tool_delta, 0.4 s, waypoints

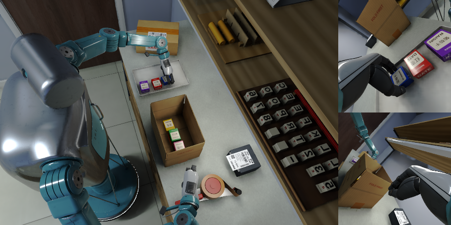R 118 929 253, 12 82 56, 18 -57 80, 0, tips 15 41 124, 21 51 126, 5 49 125. L 35 1127 868, 8 100 4, -44 0 90, 50, tips 15 -14 124, 21 -79 126, 4 -79 125. Base. Camera 1161, 4 87 49, 100 -4 0

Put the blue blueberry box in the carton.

Rt500502499i500498499m499499499 L500500503500500500479t500489499i500508499m500505500 B500500500
